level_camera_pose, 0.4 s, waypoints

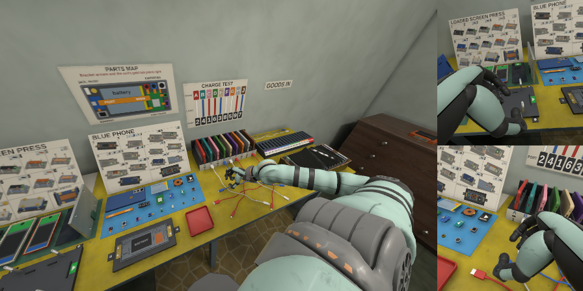R 59 530 410, -54 82 -20, -35 0 94, 14, tips 15 21 90, 14 58 92, 5 36 62. L -453 447 -22, 41 82 40, 71 0 -71, 14, tips 14 -21 90, 14 -58 92, 5 -36 62. Base. Head -43 36. Camera 1461, 2 62 79, 100 -4 0
R515633352446582480465500594014t500500500i500500500m500500500 L387612244541582540571500429014t500500500i500500500m500500500 B500500500 E500500

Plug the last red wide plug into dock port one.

R514657352446582480465500594014t500499500i501499500 E499500
